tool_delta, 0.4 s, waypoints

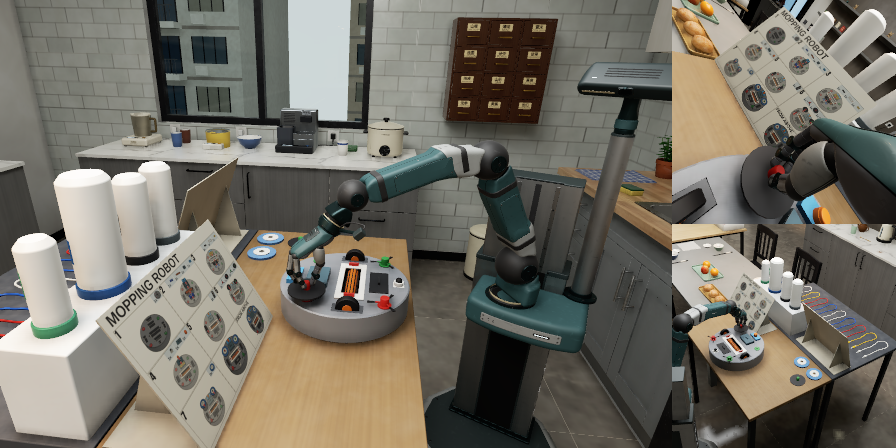R -60 509 896, 0 100 0, -96 0 -27, 8, tips 15 34 124, 25 56 126, 5 57 125. Base. Camera 1495, 1 37 93, 100 -2 0

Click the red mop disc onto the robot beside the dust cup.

R501500504498501503492t504525490i496486494m500489494 B500500500
